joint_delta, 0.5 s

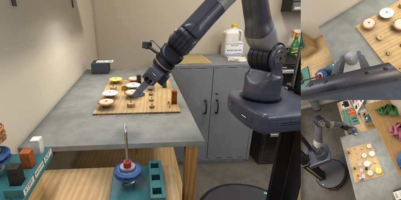R joints -20 33 96 -57 33 -92, 580 86 1037, 59 -26 -76, -40 -92 1, 40. Torso joints 566. Base. Camera 653 862 1302, -14 -92 -36, -99 15 -2

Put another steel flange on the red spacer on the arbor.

R412552375601513349491 B500500500
